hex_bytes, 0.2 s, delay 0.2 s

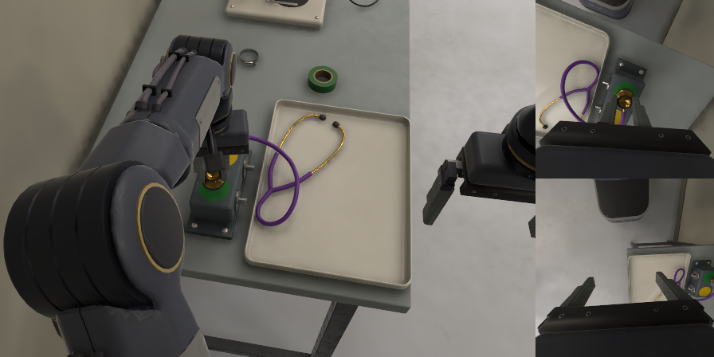R 259 469 269, 0 100 0, -99 0 12, 110. L -68 629 437, 0 100 0, -99 0 -10, 26. Camera 1533, 3 83 56, 100 -3 0

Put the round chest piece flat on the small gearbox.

800800800800800800000800800800800800800FFC
